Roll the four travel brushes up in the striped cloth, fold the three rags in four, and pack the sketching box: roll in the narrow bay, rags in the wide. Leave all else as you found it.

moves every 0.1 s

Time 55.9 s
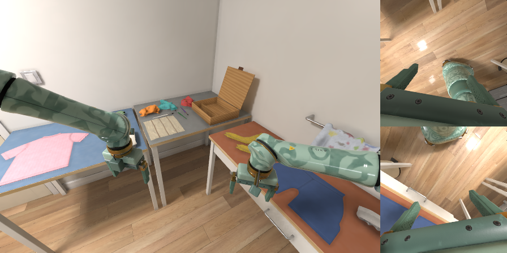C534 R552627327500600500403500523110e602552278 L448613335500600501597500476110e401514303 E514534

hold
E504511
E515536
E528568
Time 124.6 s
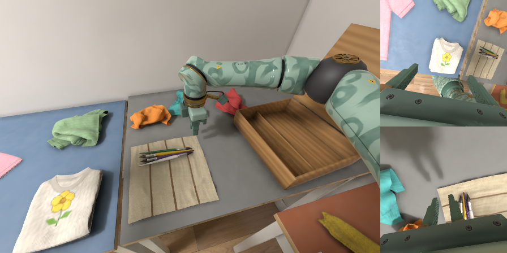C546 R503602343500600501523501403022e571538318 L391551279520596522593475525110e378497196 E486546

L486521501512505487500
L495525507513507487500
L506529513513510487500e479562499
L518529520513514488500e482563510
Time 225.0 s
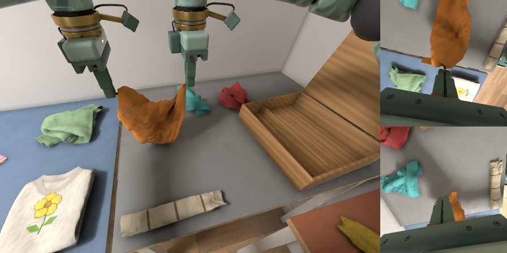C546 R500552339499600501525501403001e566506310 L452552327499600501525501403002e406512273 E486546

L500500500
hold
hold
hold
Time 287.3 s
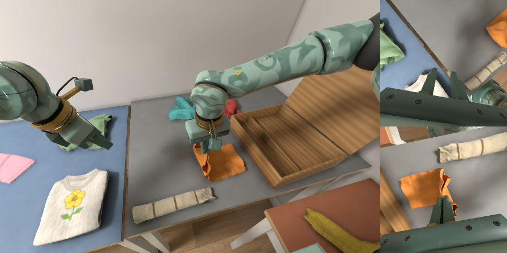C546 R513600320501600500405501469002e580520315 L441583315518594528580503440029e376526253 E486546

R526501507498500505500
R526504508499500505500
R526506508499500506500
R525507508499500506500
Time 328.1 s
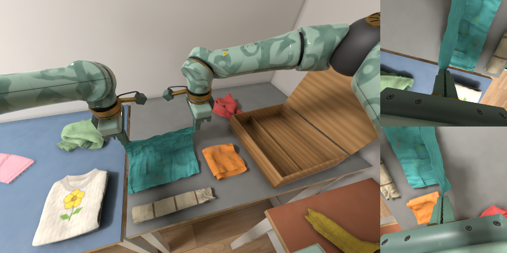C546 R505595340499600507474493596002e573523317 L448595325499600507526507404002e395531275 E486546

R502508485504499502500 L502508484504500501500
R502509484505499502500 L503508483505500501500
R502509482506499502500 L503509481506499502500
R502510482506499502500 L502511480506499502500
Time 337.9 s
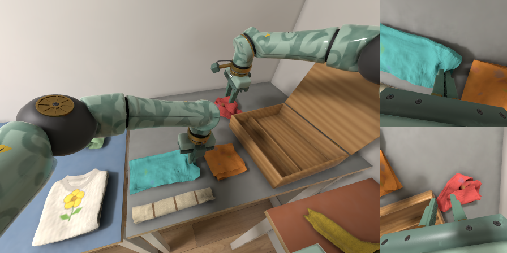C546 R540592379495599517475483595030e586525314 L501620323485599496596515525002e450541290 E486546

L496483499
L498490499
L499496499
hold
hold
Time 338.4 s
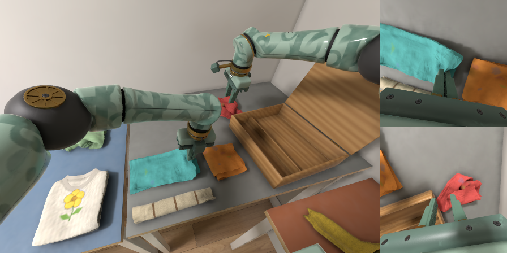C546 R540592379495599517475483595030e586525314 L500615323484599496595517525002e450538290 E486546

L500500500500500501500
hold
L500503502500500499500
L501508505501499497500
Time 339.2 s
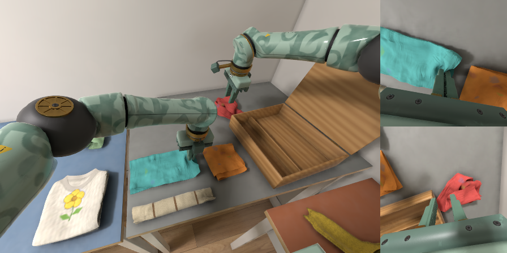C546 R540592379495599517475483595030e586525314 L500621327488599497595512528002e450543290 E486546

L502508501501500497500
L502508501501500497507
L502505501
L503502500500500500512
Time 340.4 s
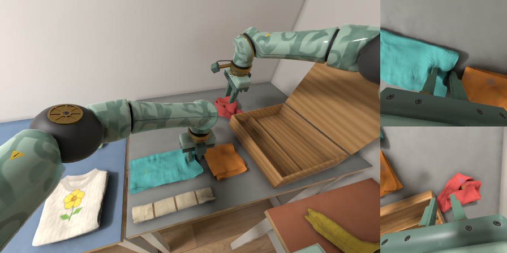C546 R540592379495599517475483595030e586525314 L503624328491600498596509528028e452546290 E486546

L500507499500500500496
L499506499
L498502499500500501493
L497502499500500502500
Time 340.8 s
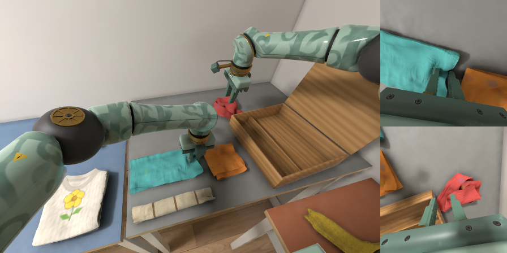C546 R540592379495598517475483595030e586525314 L503625328491600498596509528020e452547290 E486546

L497502499499500502496
L496502499499500503500
L496502499499500504495
L495502498499500504500
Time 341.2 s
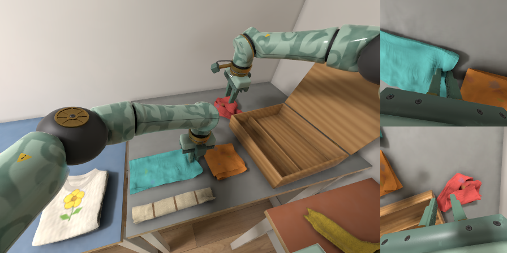C546 R540592379495599517475483595030e586525314 L503625328488599497595513528013e454547290 E486546

L495502498499500504497
L495502498498500506500
L495502498498500507495e511509497
L495502498499500505495
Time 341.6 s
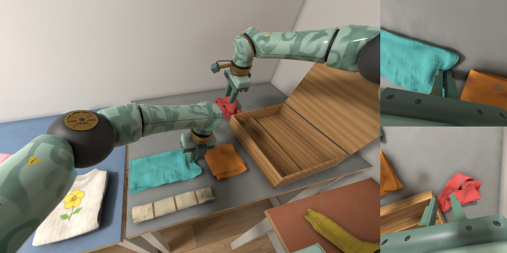C546 R540592379495598517475483595030e586525314 L501625327481598495594520528006e457548289 E486546

L496503499
L497503499
hold
L498503499500500500490
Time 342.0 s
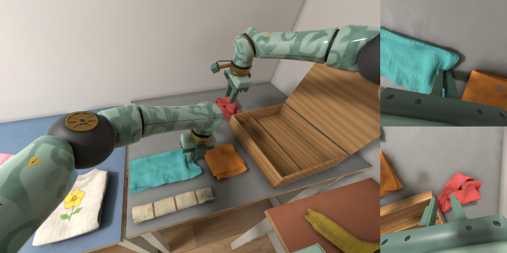C546 R540592379495598517475483595030e586525314 L501625327480598495594521528005e457549289 E486546

hold
hold
hold
L499498499
L498491498
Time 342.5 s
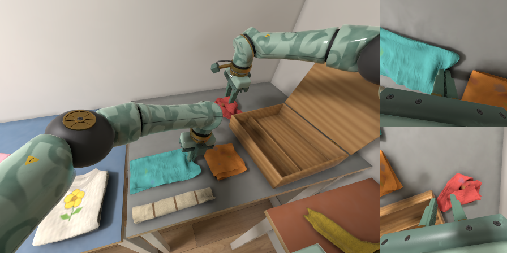C546 R540592379495599517475483595030e586525314 L500624327480598495594521528002e456548289 E486546

L497487498
L496484498
L496484498
L496486498
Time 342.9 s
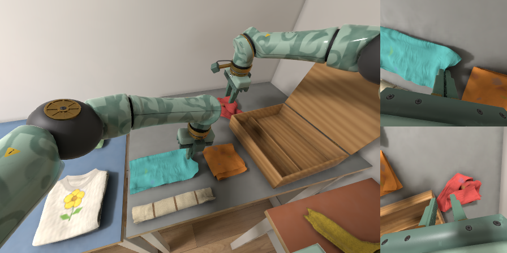C546 R540592379495599517475483595030e586525314 L499618326480598495594520528002e453543290 E486546

L498491499
L499496500
hold
hold
L494489497500501499500
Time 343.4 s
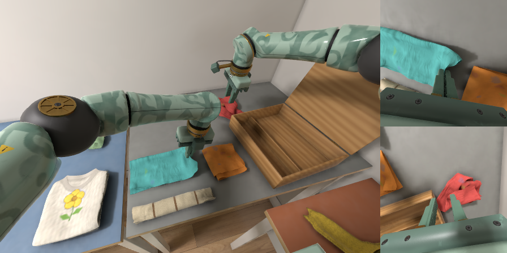C546 R540592379495599517475483595030e586525314 L498616326480598495594521528002e452542290 E486546

L487479495501501497500
L483476495501501495500
L482479494500501495500
L482482494500501495500
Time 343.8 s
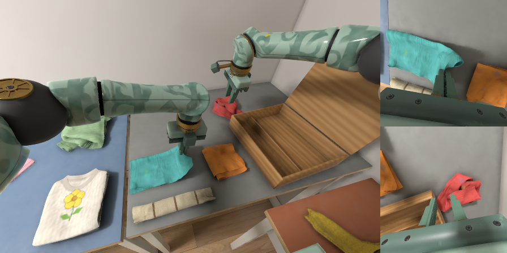C546 R540592379495599517475483595030e586525314 L492608325486599497595515527002e440535291 E486546

L480484494501501494500
L478487494501501494500
L477488494501501494500
L477492493501501494500
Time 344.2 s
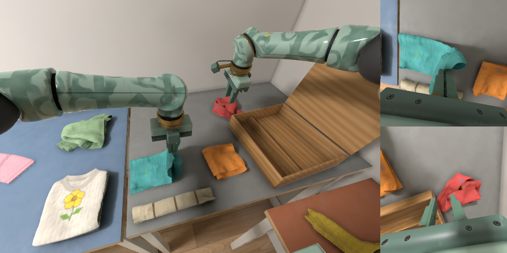C546 R540592379495599517475483595030e586525314 L484602322494600499597506525002e425531288 E486546

L477494493501500494500
L476498493501500493500
L475501493502500493500
L475504493502500492500
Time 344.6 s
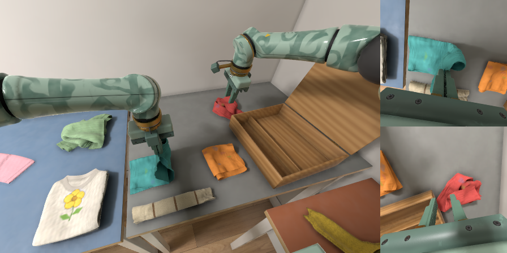C546 R540592379495599517475483595030e586525314 L473601320504600501597496525002e410532283 E486546

L475505493502500492500
L476506493502500492500
L477508493502500493500
L479509494501500493500
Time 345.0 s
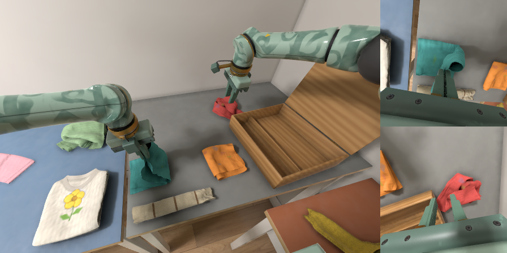C546 R540592379495599517475483595030e586525314 L463604317515599504596484525002e395537275 E486546

L481510494501500493500
L482512495502500494500
L484514495502500494500
L486515495502500494500
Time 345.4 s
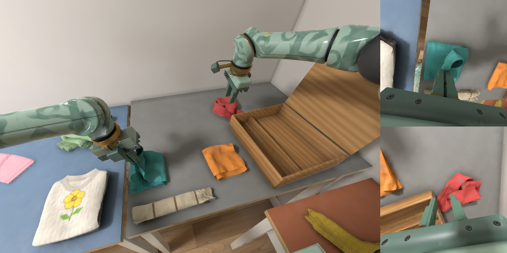C546 R540592379495599517475483595030e586525314 L456609315524597506594475524002e386544267 E486546

L488515496501500494500
L491515496501500495500
L492514497501500496500
L494514497501500497500
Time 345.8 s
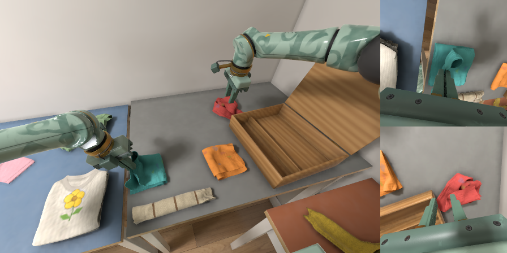C546 R540592379495599517475483595030e586525314 L451615314531595508592468523002e381549262 E486546

L495514498501499497500
L496514498501500497500
L497513499501500497500
L499509499
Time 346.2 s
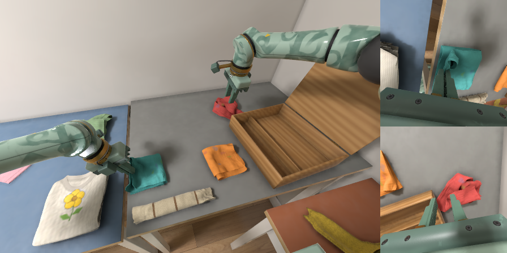C546 R540592379495599517475483595030e586525314 L450621313535593509590464523002e380554259 E486546

hold
hold
hold
L503499500
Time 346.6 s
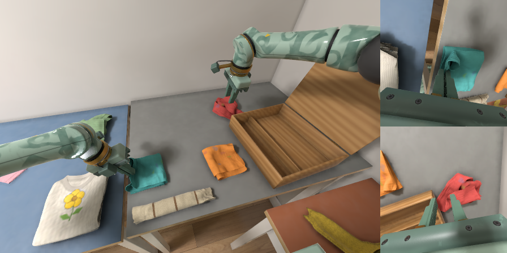C546 R540592379495599517475483595030e586525314 L450622313536593509590463523002e380554258 E486546

L505499501500500499510
L504499501500500499508
hold
hold
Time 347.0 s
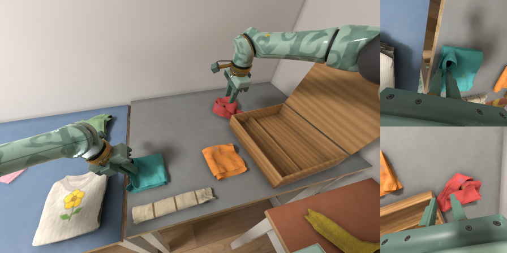C546 R540592379495599517475483595030e586525314 L451622313536593509590463523010e380555259 E486546

L500499499500500500510
L499499499
L499497499500500500505
L498492499500500501500
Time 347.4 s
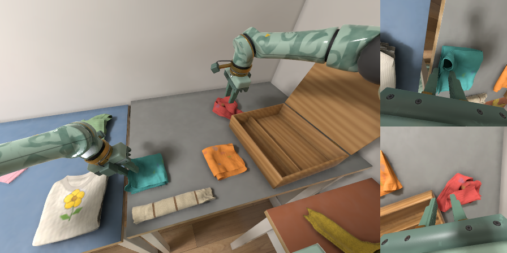C546 R540592379495599517475483595030e586525314 L450621313536593509590463523023e380554259 E486546

L498486499500500502503
L498479499500500503500
L498476500
L499483499499500501500
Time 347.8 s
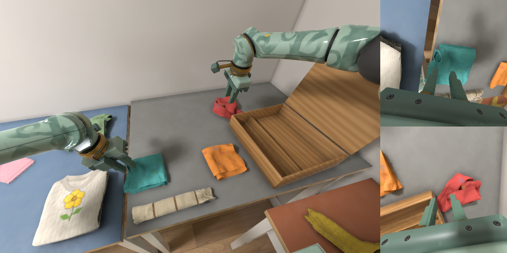C546 R540592379495599517475483595030e586525314 L450613313534594509591465523026e379550259 E486546

L499493499
hold
hold
R500500504501507502500
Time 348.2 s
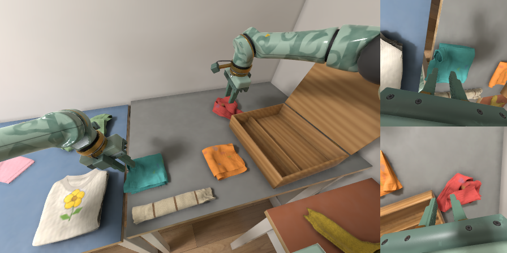C546 R540592380495598517476483596030e586525314 L449613313533594508591466524026e379549259 E486546

R500500509502514504500
R500501511503517505500
R500502511503518505500
R501502511503518505500
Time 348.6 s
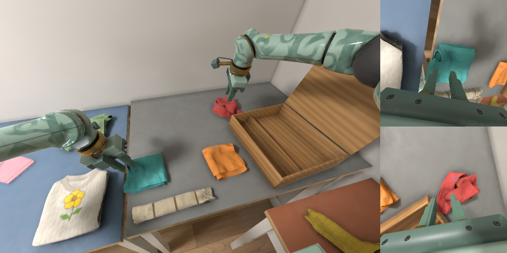C546 R540593384493597522502479598030e586527314 L449613313533594508591466524026e379549259 E486546

R500503511503518505497
R500503511503517505500
R500503511503517506500
R501503511503517506500
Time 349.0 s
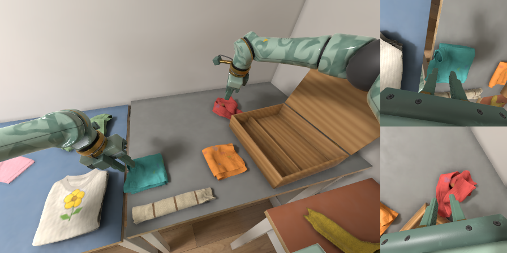C546 R540594389492596527528476593027e585530315 L449613313533594508591466524026e379549259 E486546

R501504511503517505500
R500504510503517505500
R500504510503518505500
R500504510503517506500e497502501
